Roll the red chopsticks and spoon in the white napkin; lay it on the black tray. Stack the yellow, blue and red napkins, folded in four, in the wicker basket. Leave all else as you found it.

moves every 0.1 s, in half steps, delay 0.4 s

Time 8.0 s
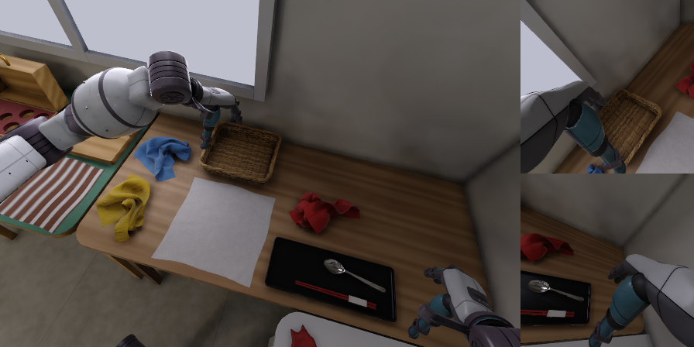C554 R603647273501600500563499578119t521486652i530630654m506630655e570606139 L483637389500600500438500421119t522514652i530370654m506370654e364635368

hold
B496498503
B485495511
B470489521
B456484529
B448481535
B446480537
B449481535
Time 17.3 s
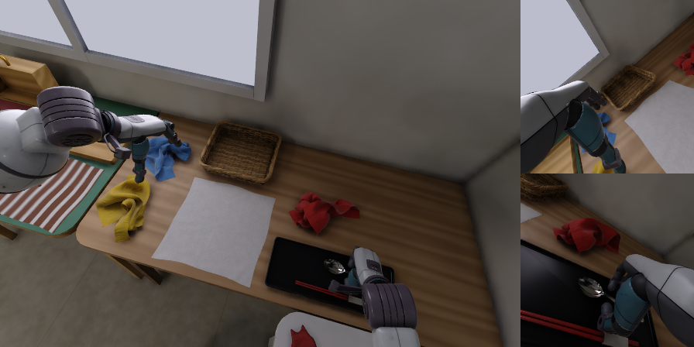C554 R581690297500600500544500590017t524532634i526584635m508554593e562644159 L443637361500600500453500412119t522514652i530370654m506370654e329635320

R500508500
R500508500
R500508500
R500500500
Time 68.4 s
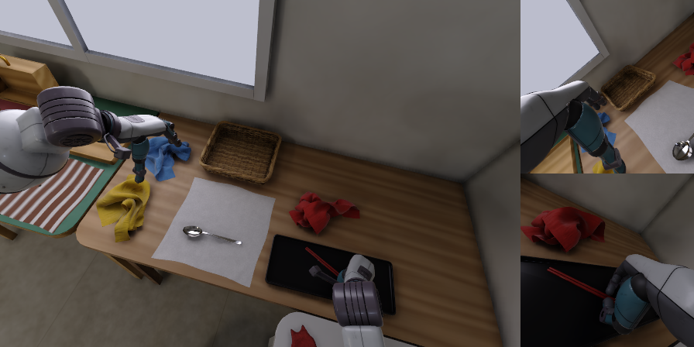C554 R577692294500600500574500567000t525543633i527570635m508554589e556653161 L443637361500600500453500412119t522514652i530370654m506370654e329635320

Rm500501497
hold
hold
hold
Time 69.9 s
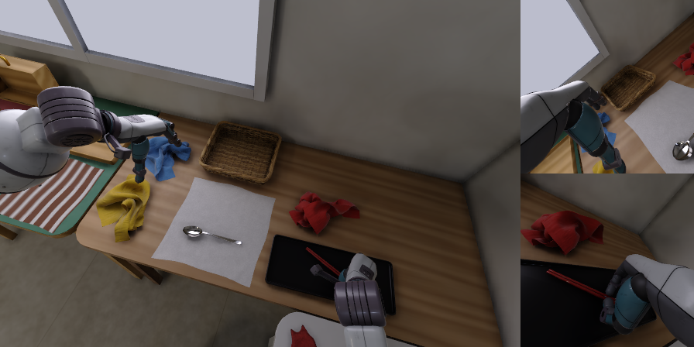C554 R577689294500600500574500567000t524543633i527570636m509555581e557652161 L443637361500600500453500412119t522514652i530370654m506370654e329635320

hold
hold
R482488504500494500500
R462476507498490501500
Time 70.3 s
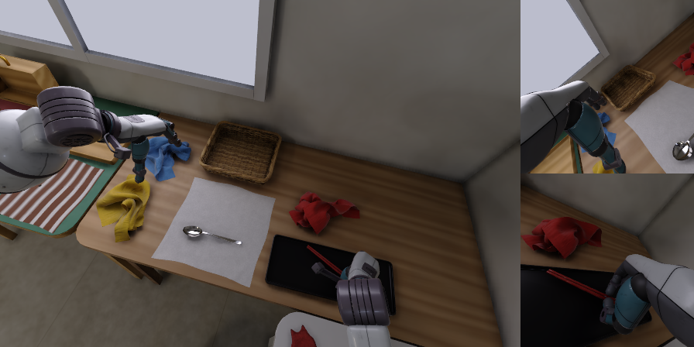C554 R577685294500600500574500567000t524543633i527570636m509555581e558651162 L443637361500600500453500412119t522514652i530370654m506370654e329635320

R451474509498488501500
R448482511500488500500
R446492512500488500500
R444498511500488500500
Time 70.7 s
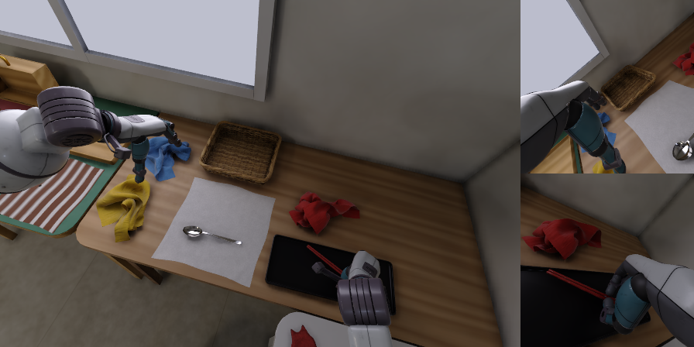C554 R576684294500600500573500568000t524543633i527570636m509555581e558651162 L443637361500600500453500412119t522514652i530370654m506370654e329635320

R442500512498488501500e497506514
R437500513498488501500
R434500515500488500500
R429500515501488502500
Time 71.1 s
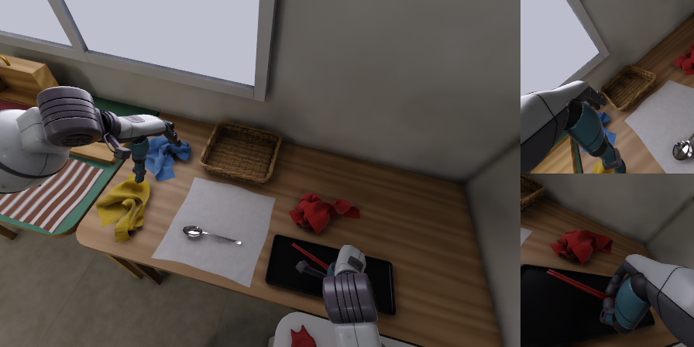C554 R565679296500600500567500574000t524543633i527570636m509555581e558652165 L443637361500600500453500412119t522514652i530370654m506370654e329635320

R428498516501486502500
R423498517500486500500
R423500517500486500500
R420500519498486501500
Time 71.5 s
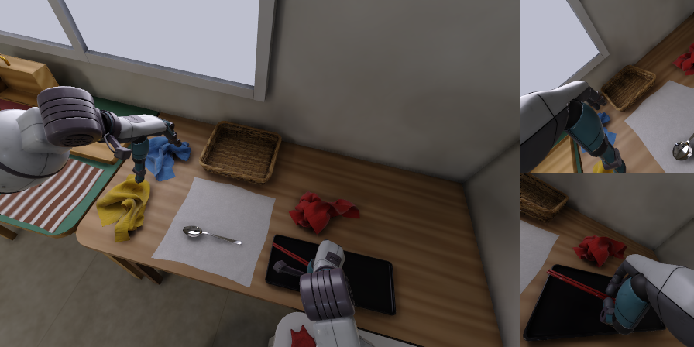C554 R552680299500600499560500580000t524543633i527570636m509555581e556654168 L443637361500600500453500412119t522514652i530370654m506370654e329635320

R422500518498486501500e486514534
R420500519501486502500e484514535
R423498519501486502500e481516535
R424500518500486500500e479518539
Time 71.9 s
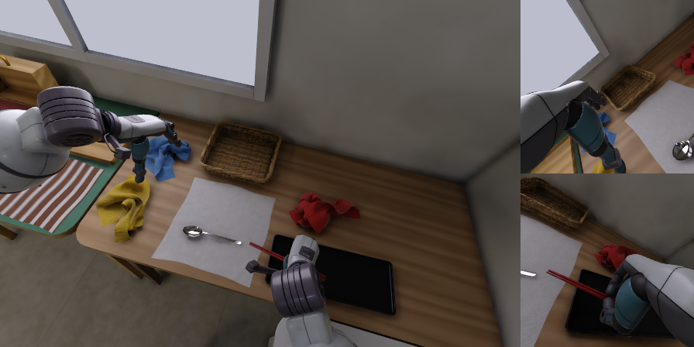C554 R536680303500600500552500586000t524543633i527570636m509555581e553658174 L443637361500600500453500412119t522514652i530370654m506370654e329635320

R429500518500486500500t501503499i501495497e479516539
R432502519500488500500e478516537
R433502520501492502500
R436506518
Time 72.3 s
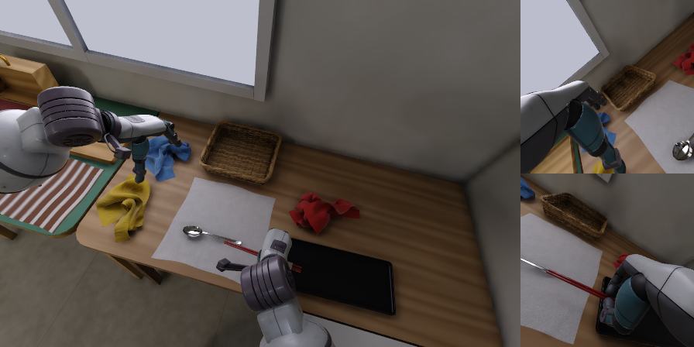C554 R520680307500600500543500590000t524543633i527570636m509555581e549662181 L443637361500600500453500412119t522514652i530370654m506370654e329635320

R438512514
R441514515
R446516515
R448518515
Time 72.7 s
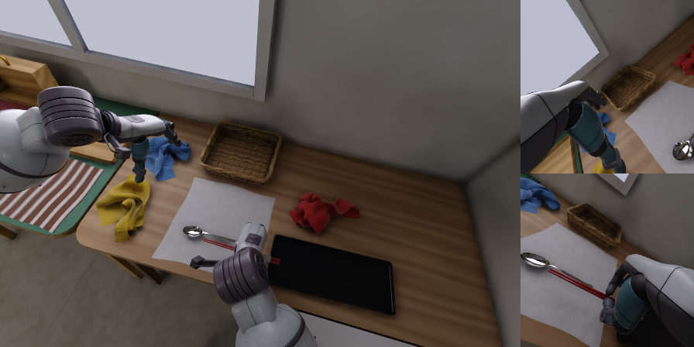C554 R505680311500600500535500594000t525543634i527570635m509555581e544665190 L443637361500600500453500412119t522514652i530370654m506370654e329635320

R450520514e473514528
R455518514e475512525
R470512509e483508515
hold
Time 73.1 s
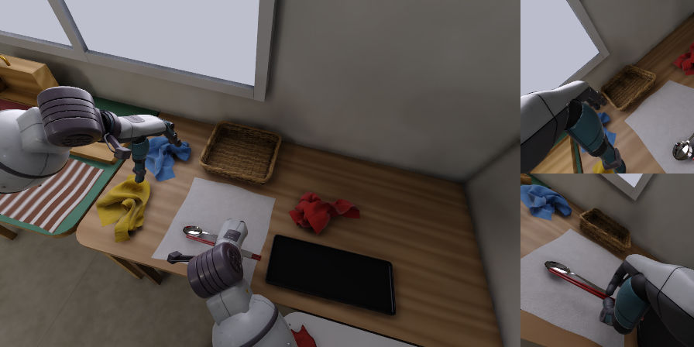C554 R492683314500600500535500594000t525542634i527570635m509555581e537670196 L443637361500600500453500412119t522514652i530370654m506370654e329635320

hold
hold
hold
hold
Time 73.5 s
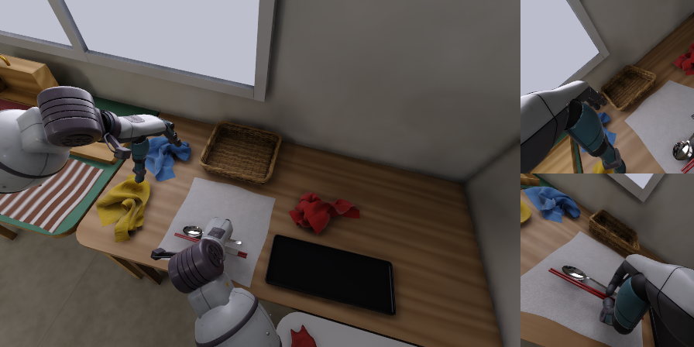C554 R483686317500600500535501594000t525542634i527570635m509555581e532673201 L443637361500600500453500412119t522514652i530370654m506370654e329635320

R501504502
R501508502
R501510502499498498500
R500508500
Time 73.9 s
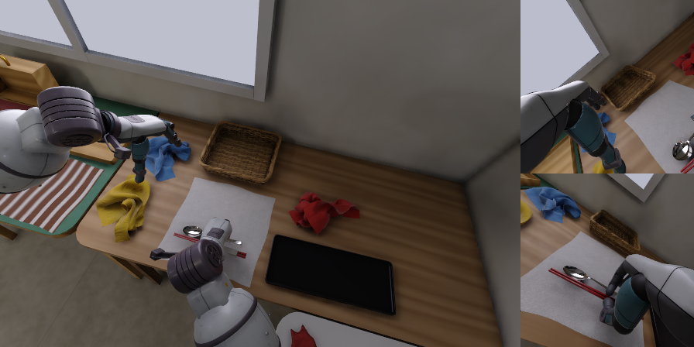C554 R483686317500600500535500594000t525542634i527570635m509555581e532673201 L443637361500600500453500412119t522514652i530370654m506370654e329636320

R500508500
R501508502500498500500
R501510502
R501510502
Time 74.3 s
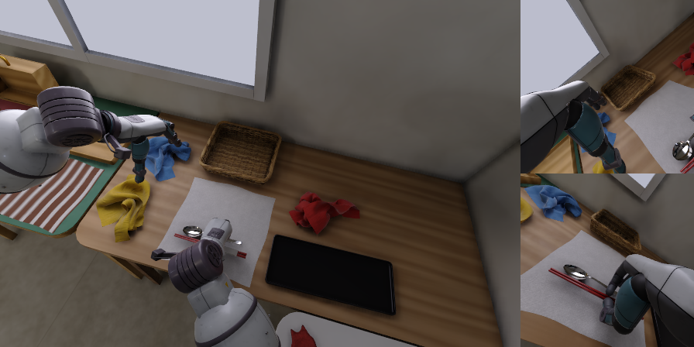C554 R483688317500600499534501594000t525542634i527570635m509555581e532673201 L443637361500600500453500412119t522514652i530370654m506370654e329636320

R500510500
R501508502502498499500
R501508502
R501508502
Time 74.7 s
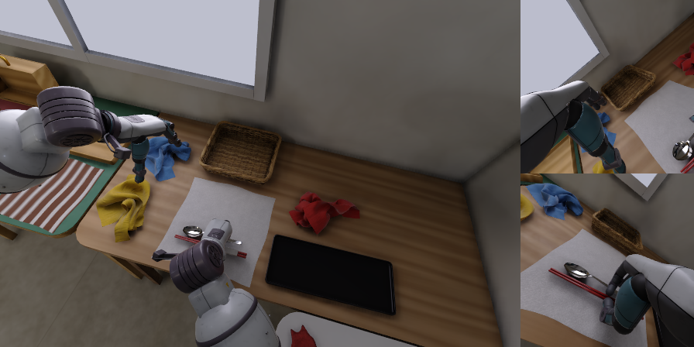C554 R484690317500600499533501594000t525542634i527570635m509555581e532673200 L443637361500600500453500412119t522514652i530370654m506370654e329636320

hold
hold
hold
Rt500502500i501498499
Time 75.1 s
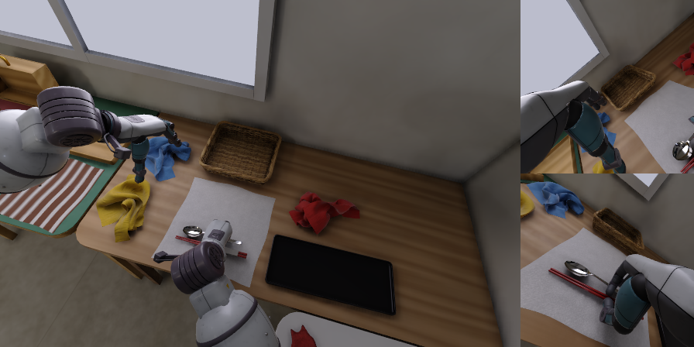C554 R484692317501600500533500595000t525542634i527570635m509555581e532673199 L443637361500600500453500412119t522514652i530370654m506370654e329636320

Rt500499500i500499500
Ri500501500
hold
Rt500499500i500502500
Rt500498500i499502500
